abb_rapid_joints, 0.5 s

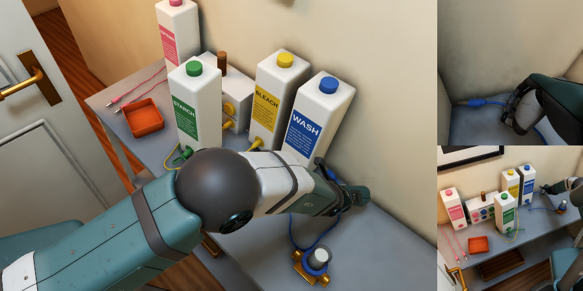R joints -11 63 79 -7 41, 763 176 26, 16 44 -88, 94 -35 0, 0, tips 18 36 107, 19 51 109, 7 45 63. Torso joints 705. Base. Camera 334 -94 760, 16 58 -80, 96 -27 -1
MoveAbsJ [-11.4,63.2,78.5,-7.0,41.2], vmax, fine, tool0;
g_MoveTo 0.0;
Set_thumb [18.0,36.2,106.7];
Set_index [19.1,51.1,108.6];
Set_middle [6.6,44.8,63.3];
Set_torso [705.4];
Set_base [0.0,0.0,0.0];

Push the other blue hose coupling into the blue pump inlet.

MoveAbsJ [-12.2,49.1,95.3,-7.5,35.8], vmax, fine, tool0;
Set_thumb [18.1,41.9,104.0];
Set_index [20.2,45.4,104.8];
Set_middle [6.6,44.9,63.3];
